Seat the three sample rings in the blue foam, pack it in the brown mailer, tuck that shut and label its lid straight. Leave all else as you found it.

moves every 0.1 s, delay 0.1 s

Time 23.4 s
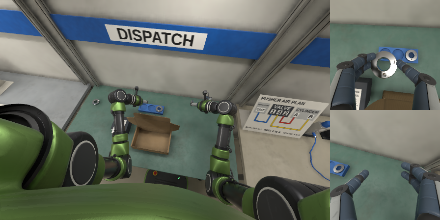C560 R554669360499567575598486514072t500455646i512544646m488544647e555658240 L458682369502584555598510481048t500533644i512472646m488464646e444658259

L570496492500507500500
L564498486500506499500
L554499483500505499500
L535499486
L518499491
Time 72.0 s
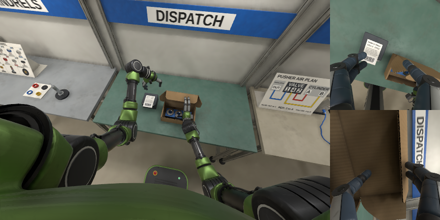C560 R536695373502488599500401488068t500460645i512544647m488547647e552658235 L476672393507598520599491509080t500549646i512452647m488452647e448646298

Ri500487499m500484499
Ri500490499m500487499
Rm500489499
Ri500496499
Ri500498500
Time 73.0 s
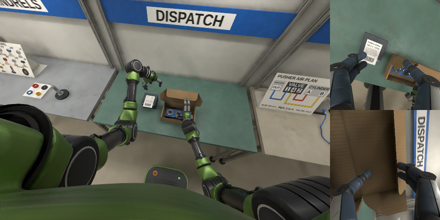C560 R536695372502489599500401489058t500460645i512535647m488536647e552658233 L477671393507598520599491509080t500549646i512452647m488452647e449645298

R494470464 L550496491502499499500
R498470457498499497500m500498500 L552500488
R504473454496498492500t500502501i500498500m500496500 L546503486
R518479458493497488500t500505500i500495500m500499500 L532504489
R533485466490496484500t500507500i500493500m500501500
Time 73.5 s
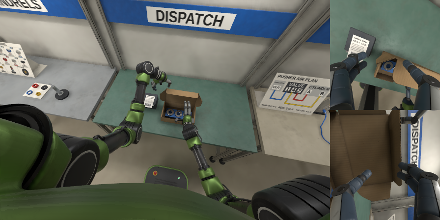C560 R535684358500492600495400492057t500461646i512537647m488533647e556658216 L495671390508597522599490510080t500549646i512452647m488452647e455646296

R548490476487495484500t500512500i500488500 L506501497
R558493484484494485500t500505499i500496499m500494499
R564496492482492489500t500501500i500499500m500499500
R567499499481491493500t500505500i500495500m500495500
R565503511481490498500t500504500i500495500m500496500
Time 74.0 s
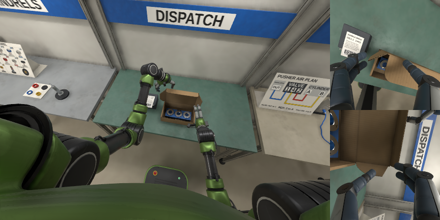C560 R559682350491517598474404514043t500470645i512529647m488531646e551657211 L498672389508597522599489510080t500549646i512452647m488452647e456647296

R560506522481489502500t500505500i500495500m500495500
R546510534482488507500t500505500i500495500m500495500
R529511543483487510500i500495500m500495500
R510510542485488511500t500505500i500495500m500495500
R495506536487490511500t500505500i500495500m500495500
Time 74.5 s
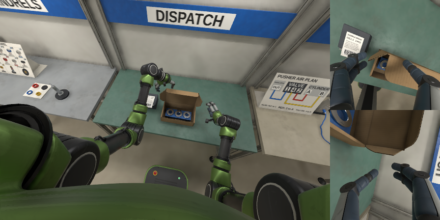C560 R576686361474536589478408531028t500478645i512521647m488524646e556658239 L498672389508597522599489510080t500549646i512452647m488452647e456647295

R490503523491493508500t500505500i500495500m500495500
Rt500505500i500495500m500495500
Rt500505500i500495500m500495500
Rt500505500i500495500m500495500
Rt500505500i500495500m500495500
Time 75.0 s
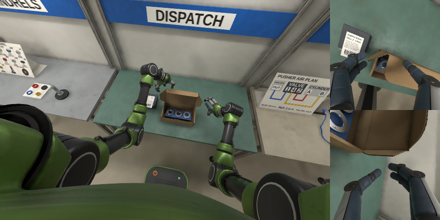C560 R573687368464542583483409539014t500485645i512514647m488517646e560656248 L498672389508597522599489510080t500549646i512452647m488452647e456647295

Rt500505500i500495500m500495500
Rt500505500i500495500m500495500
Rt500505500i500495500m500495500
Rt500505500i500495500m500495500
Rm500495500
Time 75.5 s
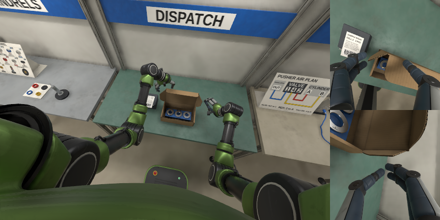C560 R573687368464542583483409539000t500493645i512507647m488510647e560656248 L498672389508597522599489510080t500549646i512452647m488452647e456647295

Rm500495500
Rt500504498i500496498m500497499
Rt500514493i500488494m500490495
Rt500522487i500482490m500484491
Rt500528480i500476486m500478487 L500501502499500501500
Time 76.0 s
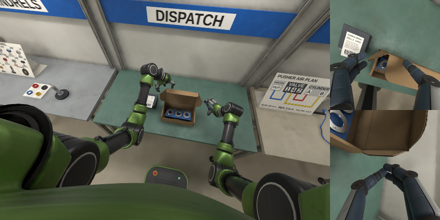C560 R573687368464542583483409539000t500499644i512503646m488504645e560656248 L498672389508597522599489510080t500549646i512452647m488452647e456647295

Rt500525482 L503504514498500503500
R497499502 L506511521497499505500t500499500i500501500
R492498511t500520486i500481489m500482490 L506522518t500492500i500506500m500505500
R486498517m500483490 L505531507499498502500t500496500i500505500m500504500
R479498516 L506529496500493499500t500496500i500505500m500510500
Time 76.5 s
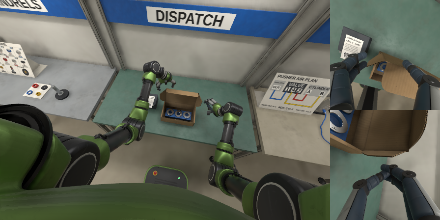C560 R571687371464542583483409539000t500503641i512499644m488501644e560656250 L500678394503598519599494511072t500545646i512456647m488455647e458643300

R475498509 L508520491501488498500t500492500i500509500m500509500
R473497502 L509510489502484497500t500488500i500512500m500512500
R476498497 L508503488503486497500t500498500i500502500m500502500
R483500492 L504501485504492495500t500491498i500507499m500510498
R489502487 L500501481506498493500t500481494i500514497m500518496
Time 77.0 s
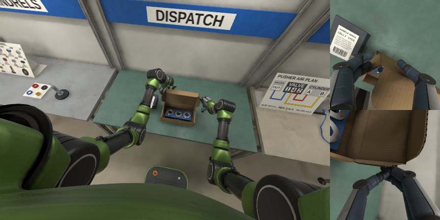C560 R563687373464542583483409539000t500503641i512498644m488501644e558656250 L503683391503598521596491527057t500537646i512464647m488462647e458647293

R493505482 L497502477509502492500t500469489i500524494m500527493
R494507478 L495503473512503491500t500477491i500518495m500523494
R494509475 L494505470515503491500t500512504i500492502m500498501
R494511474 L493507467517504490500t500521507i500485504m500493502
R494514473 L493511466518505490500t500523507i500484505m500491503
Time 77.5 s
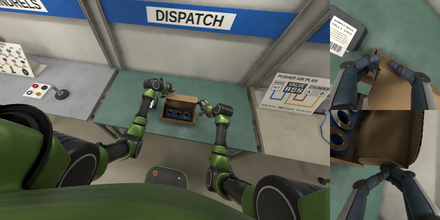C560 R560689366464542583483409539000t500503641i512498643m488501644e556658241 L501685382515593535595477523029t500522642i512478644m488473645e452655275

R495517475 L493514467519506490500t500515503i500494502m500495502
R495519476 L493517469519506490500i500499500
R496521478 L493520471519507490500t500500499i500502499m500501499
R496522480 L493522473519507491500t500483496i500511497m500512497
R497523483 L494523475518508492500t500470491i500519495m500522494
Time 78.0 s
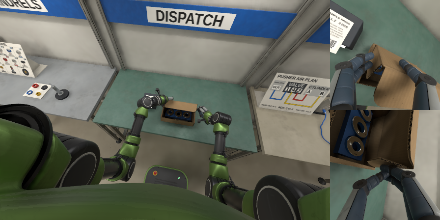C560 R558698356464542583483409539000t500503641i512498643m488501644e554659232 L499691370532576557591458504053t500538646i512470646m488466647e445659253

R497523486 L494523478516507493500t500463487i500524493m500528492
R497521489 L495522481515507494500t500476491i500515496m500521494
R497519491i500484490 L496521485513507495500t500486496i500513497m500517496
R501514491 L498518488511506496500t500495500i500508499m500512498
R509506488500501500500m500484491 L499513491507501495500t500502503i500500501m500504500
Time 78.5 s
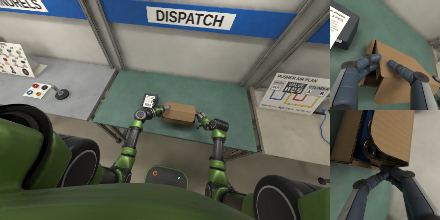C560 R557706352464542583483409539000t500503641i512497643m488501644e553659229 L497699364543561566587452488015t500514640i512484643m488480645e444658245

R513494481500502500500m500483491 L499510494504497494500t500511504i500492502m500496501
R506481468500504500500 L499507496502495494500t500523504i500479503m500484501
R492472458500507501500i500485491 L499505497502495494500t500524503i500478502m500483501
R474471458500509500500t500519487i500486491m500484491 L500503497503496494500t500521501i500485501m500485500
R458476466500511500500t500518488i500486492 L500502498503497493500t500510500i500496500m500495500
